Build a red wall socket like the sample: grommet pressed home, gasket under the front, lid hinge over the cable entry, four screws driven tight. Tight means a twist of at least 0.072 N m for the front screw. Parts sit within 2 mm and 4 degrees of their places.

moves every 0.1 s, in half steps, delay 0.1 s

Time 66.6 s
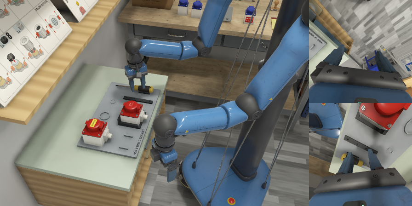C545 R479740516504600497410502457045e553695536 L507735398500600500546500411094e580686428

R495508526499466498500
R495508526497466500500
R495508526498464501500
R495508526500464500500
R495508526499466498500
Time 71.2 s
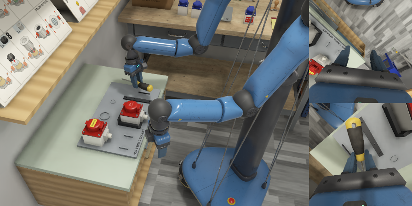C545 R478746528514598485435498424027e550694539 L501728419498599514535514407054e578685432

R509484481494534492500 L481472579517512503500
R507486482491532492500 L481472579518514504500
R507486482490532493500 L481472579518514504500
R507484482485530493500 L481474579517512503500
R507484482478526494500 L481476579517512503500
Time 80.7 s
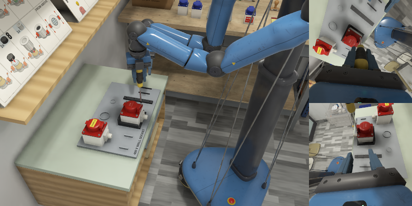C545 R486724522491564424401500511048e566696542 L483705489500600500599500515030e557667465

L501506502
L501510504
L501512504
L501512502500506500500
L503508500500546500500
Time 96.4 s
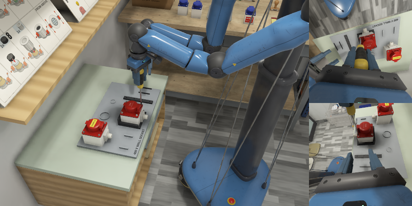C545 R486724522491564424401500511048e566696542 L484707488500600500444500417030e558668464

L501498502500392500500
L501498502500392500500
L500498503502394499500
L500498503502392499500
L498498501500392500500
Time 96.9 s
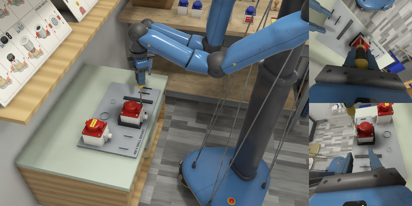C545 R486724522491564424401500511048e566696542 L484707489500600500543500410030e557668465

L500500500500392500500
L500500500500392500500
L498500501500392500500
L498498501500392500500
L500498500500392500500
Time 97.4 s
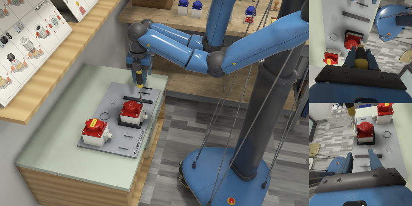C545 R486724522491564424401500511048e566696542 L483707489500600500600500491030e557668465

L500500500500400500500
L500506500500438500500
L500510500500486500500
L500506500500542500500
L503504500500588500500
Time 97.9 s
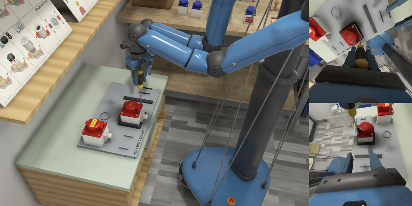C545 R486724522491564424401500511048e566696542 L483708489500600500583500555030e557667465

L503504500500606500500
L503502500500608500500
L502502499500610500500
L502502499500610500500
L502502499500608500500
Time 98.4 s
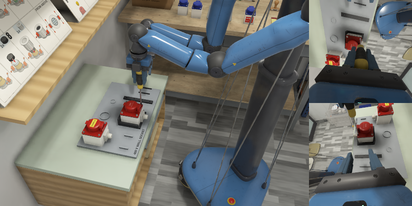C545 R486724522491564424401500511048e566696542 L483708489499600500594501465030e558668465

L502502499500608500500
L500502497499610498500
L500502497499610498500
L500502497500608500500
L500502497500608500500
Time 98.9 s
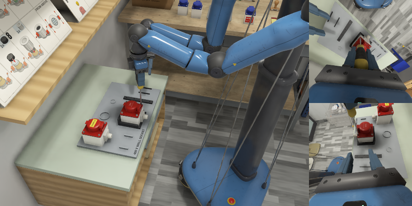C545 R486724522491564424401500511048e566696542 L484708489500600500517500401030e558668465

L500502497500608500500
L500502497500608500500
L499502498500608500500
L499502498497608500500
L499502498498608501500
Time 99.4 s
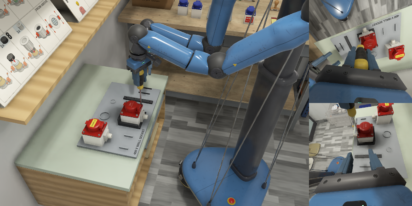C545 R486724522491564424401500511048e566696542 L483708488500600501424500436030e558668464

L499502498498608501500
L497502500498608501500
L498502501498608501500
L498502501500608500500
L498502501500608500500
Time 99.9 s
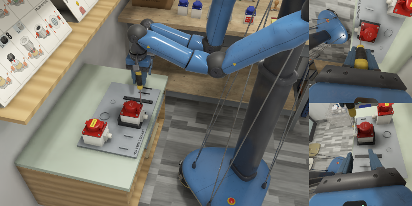C545 R486724522491564424401500511048e566696542 L483708488500600501403500524030e557668464

L498502501500608500500
L498502501498600501500
L500502500498560501500
L500502500500520500500
L500502500500504500500
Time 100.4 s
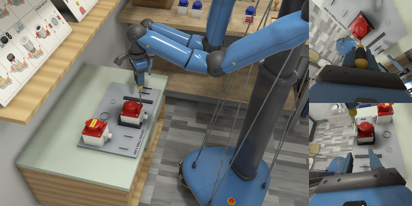C545 R486724522491564424401500511048e566696542 L483708489500600500466500594030e557667465

hold
hold
L500496500
L500492500500492500500
L502492499500452500500
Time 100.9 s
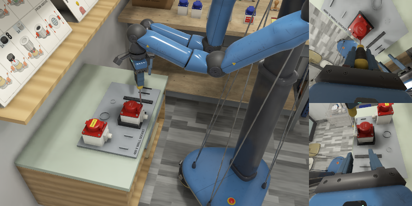C545 R486724522491564424401500511048e566696542 L483708489500600500467500594030e557667465

L502494499500412500500
L502498499500396500500
L502498499500394500500
L503500498500392500500
L502500499500392500500
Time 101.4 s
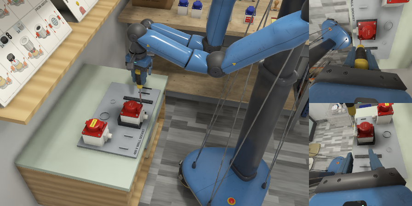C545 R486724522491564424401500511048e566696542 L483707488500600500407500537030e557667465

L502498499500392500500
L503498500500392500500
L503500500499392498500
L503498500499392498500
L501498502500392500500
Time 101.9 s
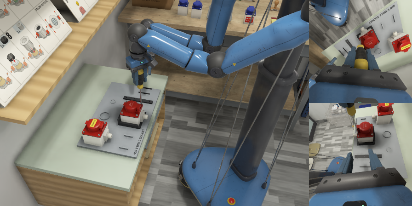C545 R486724522491564424401500511048e566696542 L483707488500600500422500438030e557668465

L501500502501392502500
L501498502500392500500
L501498502502394499500
L501498502500392500500
L501500502500392500500
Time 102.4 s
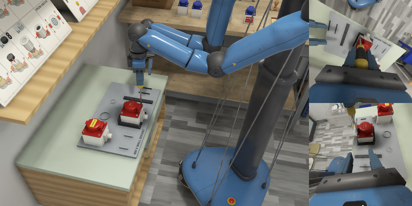C545 R486724522491564424401500511048e566696542 L484707489500600500513500401030e557668465

L500498503500392500500
L500498503500392500500
L500498503500392500500
L500500500500392500500
L500500500500392500500
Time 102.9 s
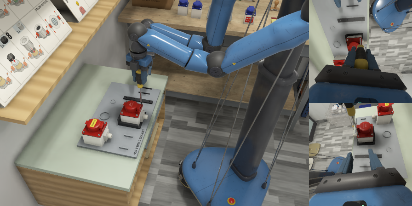C545 R486724522491564424401500511048e566696542 L483707489500600500592500462030e557668465

L497500500500392500500
L497498500500392500500
L499498498500400500500
L500504500500438500500
L500510500500486500500
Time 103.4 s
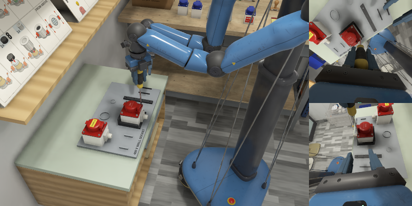C545 R486724522491564424401500511048e566696542 L483707489500600500587500550030e557667465

L503508500500544500500
L503504500500588500500
L503504500500606500500
L503502500500608500500
L503502500500608500500
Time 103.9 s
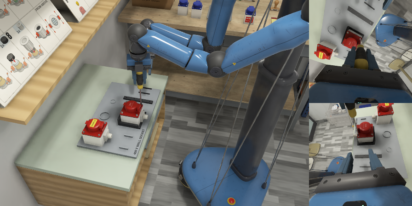C545 R486724522491564424401500511048e566696542 L483708489500600500600500495030e557668465

L502502499500608500500
L502502499500610500500
L502502499500608500500
L500502497500610500500
L500502497500610500500
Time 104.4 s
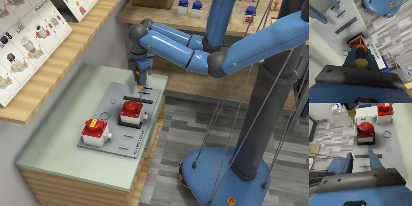C545 R486724522491564424401500511048e566696542 L484708489499600500547500412030e558668465

L500502497500608500500
L500502497500608500500
L500502497500610500500
L499502498499610498500
L499502498497608500500
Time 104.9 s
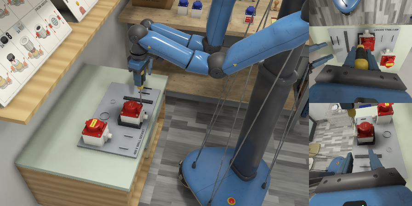C545 R486724522491564424401500511048e566696542 L484708489500600501456501410030e558669464

L499502498498608501500
L499502498500608500500
L499502498500608500500
L499502498500608500500
L498502501500608500500
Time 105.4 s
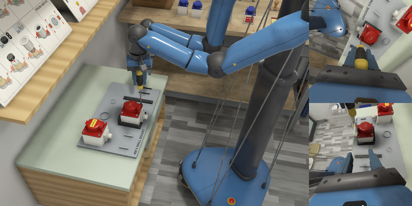C545 R486724522491564424401500511048e566696542 L483708488500600501400500503030e557668464

L498502501498608501500
L498502501498608501500
L498502501500608500500
L498502501500600500500
L500502500500562500500
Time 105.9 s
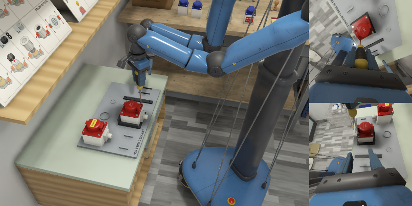C545 R486724522491564424401500511048e566696542 L483709489500600500451500587030e557667465

hold
L500502500500504500500
hold
hold
L502496499
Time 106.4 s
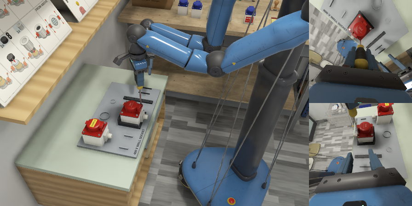C545 R486724522491564424401500511048e566696542 L483709489500600500468500595030e557667465

L502492499500490500500
L500492500500452500500
L500494500500412500500
L502498499500396500500
L503498498500394500500
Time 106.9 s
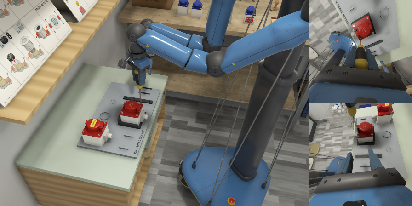C545 R486724522492564424401500511048e566696542 L483707489500600500429500571030e557667465

L503498498500392500500
L502500499500392500500
L502500499499392498500
L503498500499392498500
L501498502500392500500
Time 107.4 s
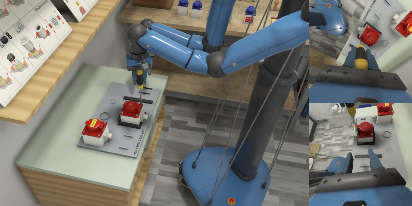C545 R486724522491564424401500511048e566696542 L483707488500600500403500475030e557668464

L503498500500392500500
L503498500500392500500
L502500503500392500500
L502500503500394500500
L501498502500392500500
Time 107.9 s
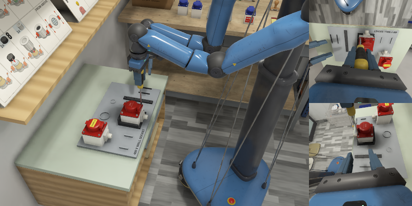C545 R486724522491564424401500511048e566696542 L484707489500600500472500404030e557668465

L500498500500392500500
L500498503500392500500
L500500503500392500500
L498500501500392500500
L500498500500392500500
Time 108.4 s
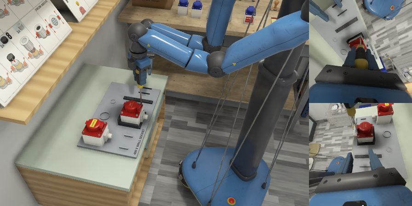C545 R486724522491564424401500511048e566696542 L484708489500600500569500428030e557668465

L500498500500392500500
L498500501500392500500
L498498501500392500500
L498498501500392500500
L499500498500400500500
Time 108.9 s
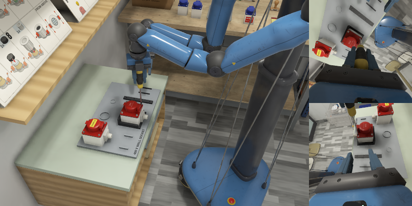C545 R486724522491564424401500511048e566696542 L483707489500600500597500523030e557667465

L499506498500440500500
L500510500500486500500
L503506500500540500500
L503504500501582502500
L503504500500598500500
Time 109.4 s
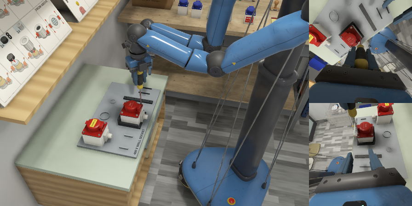C545 R486724522491564424401500511048e566696542 L483709489500600500593500537030e557667465

L503502500500600500500
L503502500500602500500
L502502499500602500500
L502502499500602500500
L502502499500602500500
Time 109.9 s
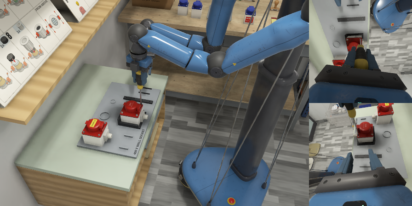C545 R486724522491564424401500511048e566696542 L484709489500600500584500445030e558668465

L502502499500602500500
L500502497500602500500
L500502497500602500500
L500502497500604500500
L500502497500602500500
